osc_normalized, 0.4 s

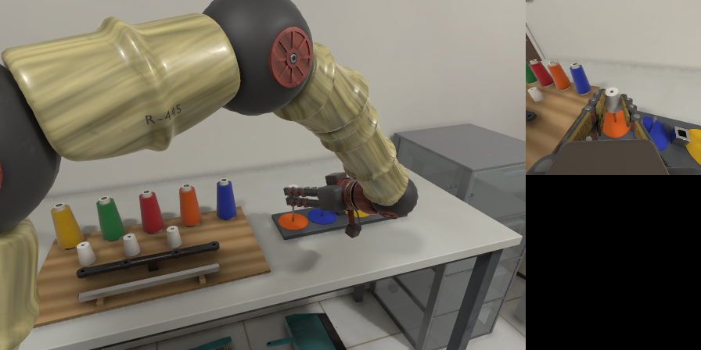R 512 -478 106, 87 32 -38, 34 -94 -3, 29. Camera -155 -194 506, 87 -25 -43, -29 -96 -2

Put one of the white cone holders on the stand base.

[-0.002, -0.003, -0.235, 0.048, 0.031, -0.006, 0.65]
